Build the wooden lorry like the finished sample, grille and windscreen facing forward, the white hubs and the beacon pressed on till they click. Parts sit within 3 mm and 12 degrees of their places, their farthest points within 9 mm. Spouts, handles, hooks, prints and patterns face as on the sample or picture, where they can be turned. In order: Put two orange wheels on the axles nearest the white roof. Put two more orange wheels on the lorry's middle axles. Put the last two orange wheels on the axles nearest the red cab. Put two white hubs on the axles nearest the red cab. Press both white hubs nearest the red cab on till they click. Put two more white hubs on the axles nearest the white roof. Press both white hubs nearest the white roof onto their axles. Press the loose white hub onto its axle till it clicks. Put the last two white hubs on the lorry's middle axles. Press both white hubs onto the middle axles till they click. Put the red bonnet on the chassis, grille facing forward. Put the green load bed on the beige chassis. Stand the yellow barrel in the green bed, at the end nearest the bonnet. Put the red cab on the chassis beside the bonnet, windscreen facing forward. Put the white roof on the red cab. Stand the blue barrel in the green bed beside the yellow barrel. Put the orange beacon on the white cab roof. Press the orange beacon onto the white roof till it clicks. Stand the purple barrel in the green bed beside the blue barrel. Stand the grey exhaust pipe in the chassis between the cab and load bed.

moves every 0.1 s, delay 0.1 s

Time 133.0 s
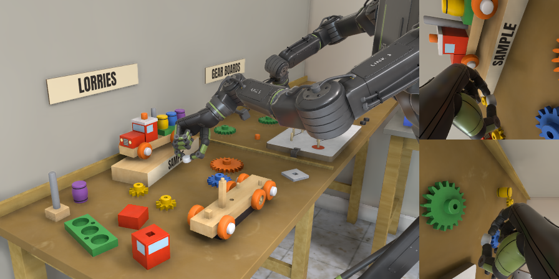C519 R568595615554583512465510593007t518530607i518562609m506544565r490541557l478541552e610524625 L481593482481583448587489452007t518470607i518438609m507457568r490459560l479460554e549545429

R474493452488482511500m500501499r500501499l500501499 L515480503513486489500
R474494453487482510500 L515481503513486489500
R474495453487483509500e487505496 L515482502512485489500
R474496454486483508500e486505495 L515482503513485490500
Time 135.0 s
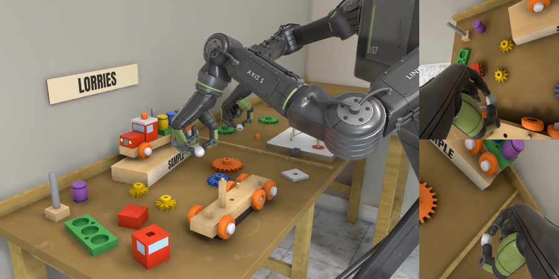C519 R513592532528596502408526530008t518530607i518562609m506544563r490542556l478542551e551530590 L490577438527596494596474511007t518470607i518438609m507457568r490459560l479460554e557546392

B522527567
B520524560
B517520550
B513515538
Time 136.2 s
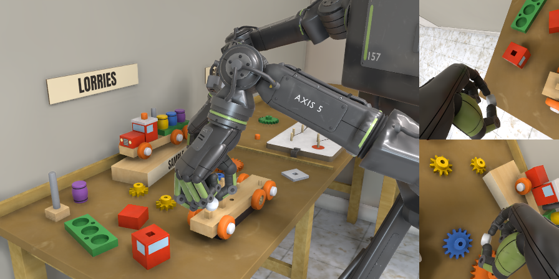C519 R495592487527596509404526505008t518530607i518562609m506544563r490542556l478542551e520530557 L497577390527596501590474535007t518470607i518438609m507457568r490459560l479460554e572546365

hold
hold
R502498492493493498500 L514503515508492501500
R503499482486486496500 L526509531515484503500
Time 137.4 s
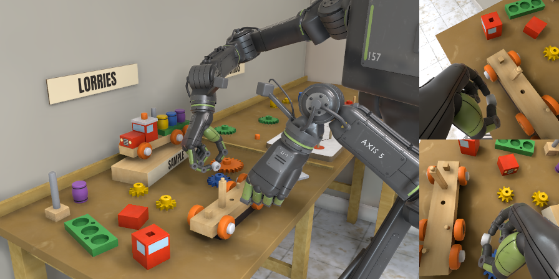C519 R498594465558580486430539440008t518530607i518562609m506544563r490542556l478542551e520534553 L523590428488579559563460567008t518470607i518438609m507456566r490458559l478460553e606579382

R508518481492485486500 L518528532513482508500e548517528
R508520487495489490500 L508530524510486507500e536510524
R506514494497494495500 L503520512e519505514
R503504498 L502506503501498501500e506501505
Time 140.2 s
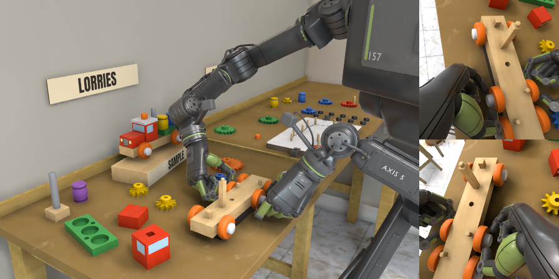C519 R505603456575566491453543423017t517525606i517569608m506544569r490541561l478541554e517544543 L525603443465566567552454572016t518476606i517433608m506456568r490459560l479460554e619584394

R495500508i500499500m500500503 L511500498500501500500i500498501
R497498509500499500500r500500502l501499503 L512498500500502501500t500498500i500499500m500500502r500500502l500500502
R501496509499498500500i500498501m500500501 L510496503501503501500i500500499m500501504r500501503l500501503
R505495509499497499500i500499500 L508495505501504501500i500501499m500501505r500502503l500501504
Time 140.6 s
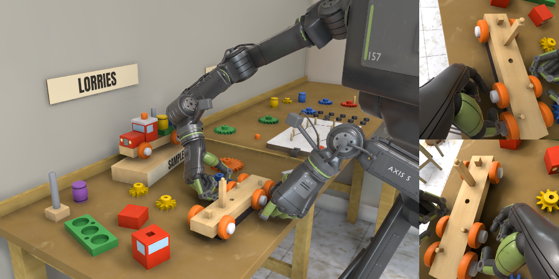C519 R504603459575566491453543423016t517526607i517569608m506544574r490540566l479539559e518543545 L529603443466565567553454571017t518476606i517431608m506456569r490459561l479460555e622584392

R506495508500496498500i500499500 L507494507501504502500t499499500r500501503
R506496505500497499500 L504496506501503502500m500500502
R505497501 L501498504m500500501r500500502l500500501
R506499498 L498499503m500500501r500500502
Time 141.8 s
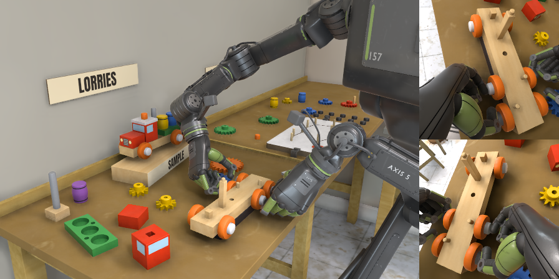C519 R507602461575566492454543422014t517526607i518565604m506544574r490540566l479539559e519542547 L529604446467565568555454570012t517474606i518437603m507457574r490460566l479461559e621584394

Li498491509
R500500500500500500500i498506507 L500499500500500500500i497489510
Ri498507508 Li497488510
Ri499506505 Li498489506
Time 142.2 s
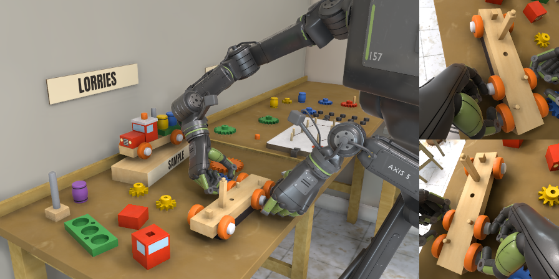C519 R506602461574566490452543424016t517526607i517569610m506544574r490540566l479539559e520542548 L530603446466565567554455571015t517474606i517431610m507457574r490460566l479461559e622584395

R503499498i500501500 Li499497501
Ri500499498 L501499499i500501499
Li501503498
Ri501498498 Li501504497
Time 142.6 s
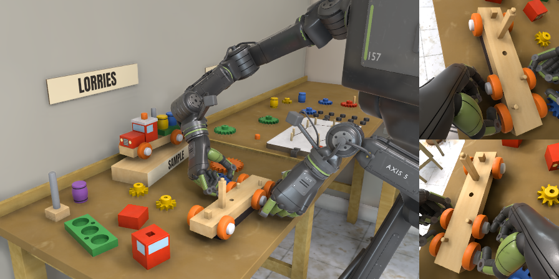C519 R506602461574566491453543423016t517526607i517570610m506544574r490540566l479539559e519542547 L529604447467566568554454570018t517474606i516425612m507457574r490460566l479461559e621584394

R501498500500498500500 L502497499500501501500i501505497
R501497502499496499500 L507493498501504502500i501505497
R499496503499495498500i500499499 L510492496501505502500i501504498
R496497504 L511494494i501503498
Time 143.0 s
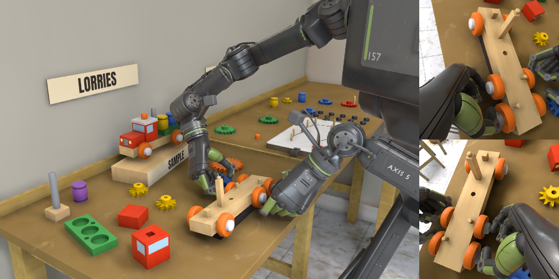C519 R506602462576565494457543421016t517526607i517569608m506544574r490540566l479539559e519542546 L530602446469565570558455568016t517474606i517430609m507457574r490460566l479461559e623584391

R494498504499499500500 L509498495
hold
hold
hold
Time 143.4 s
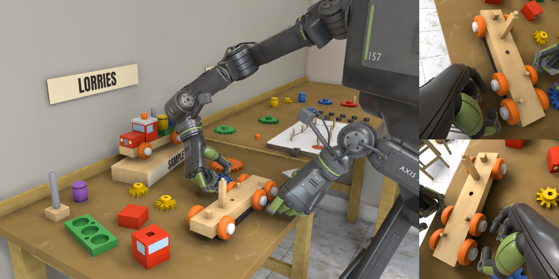C519 R505601463576565495458542419015t517526607i517568607m506544574r490540566l479539559e519542546 L533602445469564570559455567015t517474606i518432607m507457574r490460566l479461559e625584390

hold
R497495500501501501500 L504493492
R491491500501502502500 L505488483499500500500
R484487498500507506500 L502485469497499499500e497494479
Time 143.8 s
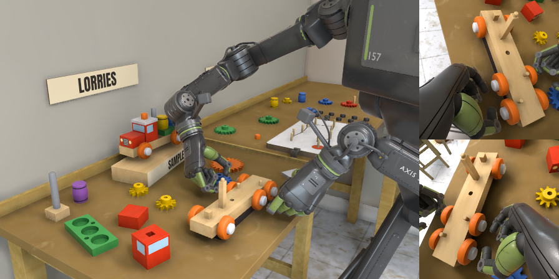C519 R503600463576565494457542420015t517526607i517568607m506544574r490540566l479539559e518541546 L533600443469564570559455567015t517474606i518432607m507457574r490460566l479461559e625583388

R480485495500512509500 L496485456495498498500e493491472
R477485489502516512500 L491487446494497498500e492488468
R474487484503519514500 L487489442494497498500
R474489481504520515500 L485491441494497498500
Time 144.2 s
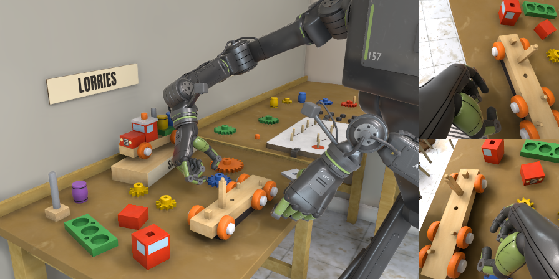C519 R493595459563576482437536431015t517526607i517568607m506544574r490540566l479539559e518537549 L531594422468570564555459573015t517474606i518432607m507457574r490460566l479461559e622578375

R476490479506520514500 L484493441494497497500
R478492478506519513500 L483494443493497497500
R480494479506518512500 L484495448494497498500
R488496487504512507500 L490496468496498499500
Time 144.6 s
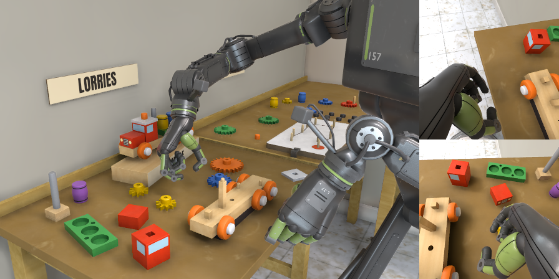C519 R481592450539588474414525456015t517526607i517568607m506544574r490540566l479539559e514538543 L523592397469577555550464579015t517474606i518432607m507457574r490460566l479461559e618572364

R496498496
hold
L502499502500500500500
hold
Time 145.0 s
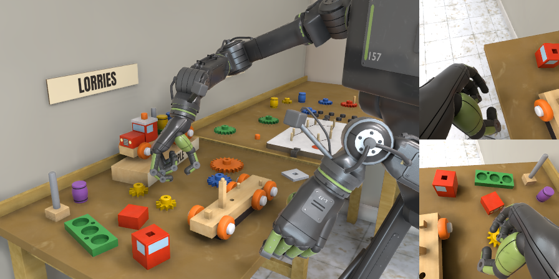C519 R479592448534590473410522463015t517526607i517568607m506544574r490540566l479539559e514538541 L521592391469579553549466580015t517474606i518432607m507457574r490460566l479461559e618571363

hold
Ri500500501
Rt501498504i499504506
Rt501488513i497515515
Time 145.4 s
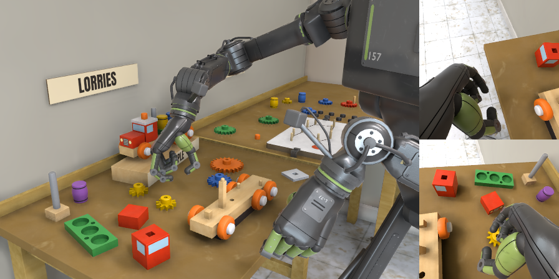C519 R479592448534590473410523463015t517526607i517569608m506544574r490540566l479539559e514538541 L521592391469579553549465580015t517474606i518432607m507457574r490460566l479461559e618571363

Rt501474517i498528516
Rt500467511i500530508
Rt499475503
Rt498488499i501508499
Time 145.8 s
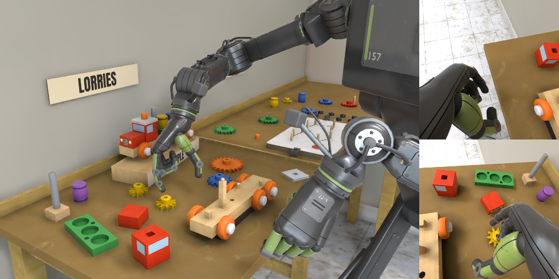C519 R479592448534590473410523463062t518496624i515601625m506544574r490540566l479539559e514538541 L521592391469579553549465580015t517474606i518432607m507457574r490460566l479461559e618571363

Rt498495499
Ri500501500
hold
R499498498501501501500t500506502i500490502
R490494491505509505500t500512502i500489502
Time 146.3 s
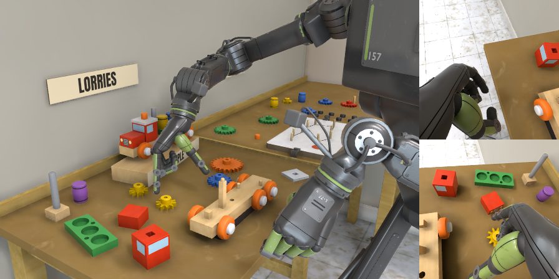C519 R478592448533591474410522463070t515489623i515603625m506544574r490540566l479539559e513538541 L521592391469579553549465580015t517474606i518432607m507457574r490460566l479461559e618571363

R479490484509517509500i500486501
R472489479512522511500t499511500i499489500
R469490477513524511500t499509499i499491499e483499447
R469493476514524509500t500508499i500497499e485496439
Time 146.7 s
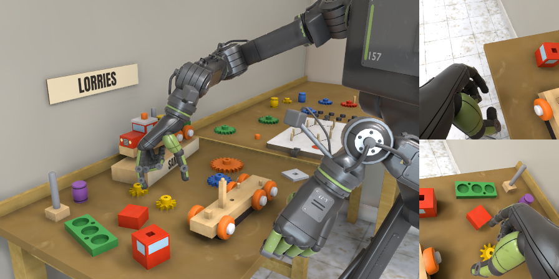C519 R466588440513597482401512495046t515504625i515586626m506544574r490540566l479539559e507539524 L521592391469579553549465580015t517474606i518432607m507457574r490460566l479461559e618571363

R470498477515524508500t500503500i500498500e490496434
R478509482514521506500t500503500i500495500
R486518488511517504500t500512500i501485500m500500498r500500498l500500499
R493514495506510502500t500505500i500495500m499500500r499500500l500500501
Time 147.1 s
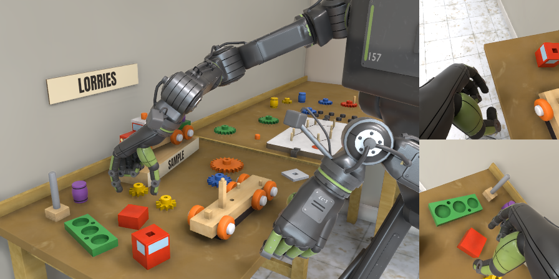C519 R456591433502600497403503525039t515509624i515582625m506544574r490540566l479539559e505538503 L521592391469579553549465580015t517474606i518432607m507457574r490460566l479461559e618571363

Rt500499500i500505500m500500501
R501499502500500501500m500500501r500500501l500500501
hold
hold
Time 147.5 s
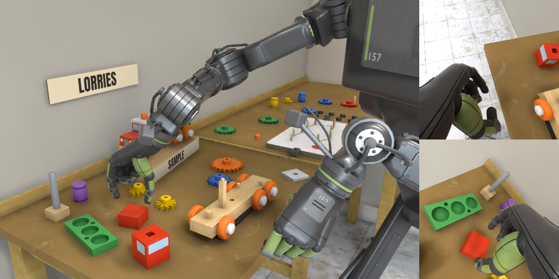C519 R455593432501600501405500530038t515510625i515583625m506544574r490540566l479539560e506539496 L521592391469579553549465580015t517474606i518432607m507457574r490460566l479461559e618571363

hold
hold
R500499501
hold
hold
R501499501
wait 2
R501512501
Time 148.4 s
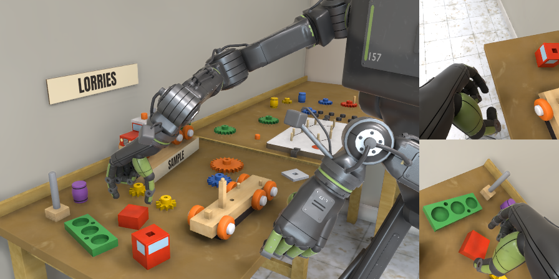C519 R455593432501600501405500530039t515510625i515584625m506544574r490540566l479539560e506539497 L521592391469579553549465580015t517474606i518432607m507457574r490460566l479461559e618571363

R500524501
R501524501
R501515500
R501507500
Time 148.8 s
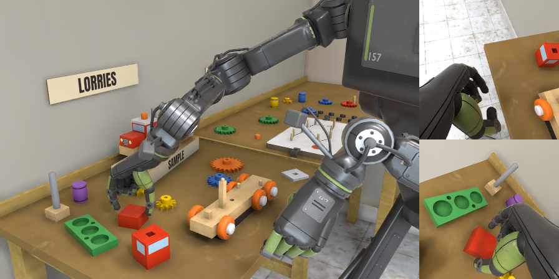C519 R455602432501600501405501530039t515510625i515584625m506544574r490540566l479539560e508543495 L521592391469579553549465580015t517474606i518432607m507457574r490460566l479461559e618571363

R501501501
hold
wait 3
Rt500507500i500495500
hold
